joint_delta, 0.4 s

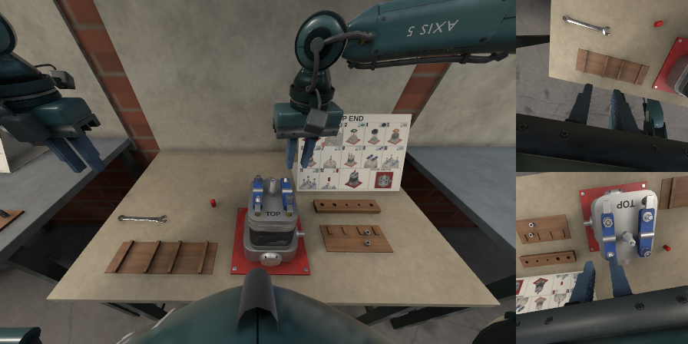R joints 129 27 -111 104 -58 81 62, 409 -85 298, 1 0 -100, -10 99 0, 22. L joints 107 70 -80 111 107 -112 -135, 375 332 316, -1 -1 -100, 0 -100 1, 29. Torso joints 351. Base. Head 0 41. Camera 114 0 527, 75 0 -66, 0 -100 0

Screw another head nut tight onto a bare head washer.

R459632512591422524101500 L500500500500500500500500
